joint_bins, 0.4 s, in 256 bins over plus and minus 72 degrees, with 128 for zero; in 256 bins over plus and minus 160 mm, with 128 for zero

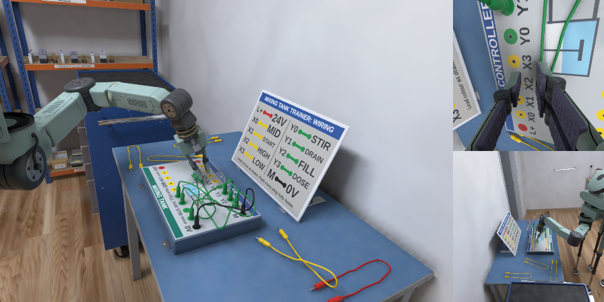R joints -46 101 79 121 93 84 37, 695 -135 97, 34 -10 -94, -86 38 -35, 19. Torso joints 581. Base. Camera 135 -739 560, 67 60 -43, 69 -72 6

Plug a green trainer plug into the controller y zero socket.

124 124 130 133 135 122 127 41 128 128 128 128
